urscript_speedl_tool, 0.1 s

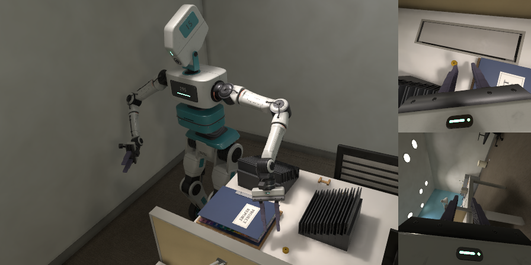R -530 1042 1508, -11 0 -99, -6 100 1, 40. L 188 1053 990, 1 88 -48, -97 12 20, 42. Base. Camera 1891, -5 50 87, 99 11 0

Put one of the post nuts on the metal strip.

speedl(in_tool([0.000, 0.000, 0.000, 0.00, 0.00, 0.00]), a=5) # right
rq_move(176) # right
speedl(in_tool([0.006, -0.116, 0.097, 0.21, 0.15, -0.99]), a=5) # left
rq_move(172) # left
set_base([0.000, 0.000, 0.00])
